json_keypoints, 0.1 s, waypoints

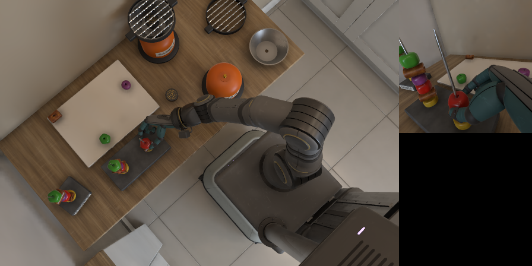R 389 268 74, -21 80 -56, 97 25 0, 15, tips 14 18 105, 13 54 105, 5 38 53. Base. Camera 182 243 1084, 12 -11 -99, -66 -75 0
{"arm": {"points": [413.6, 171.4, 140.5, 371.7, 263.6, 73.7, 405.9, 272.4, 73.7], "thumb": [13.9, 18.1, 104.5], "index": [13.3, 54.3, 105.0], "middle": [5.1, 37.6, 52.9]}, "base": [0.0, 0.0, 0.000]}

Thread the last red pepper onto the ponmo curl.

{"arm": {"points": [413.7, 171.3, 140.5, 379.1, 265.4, 73.7, 398.6, 270.4, 73.7], "thumb": [13.9, 24.1, 103.5], "index": [13.3, 49.8, 104.0], "middle": [5.1, 37.7, 52.9]}, "base": [0.8, -0.7, -0.001]}
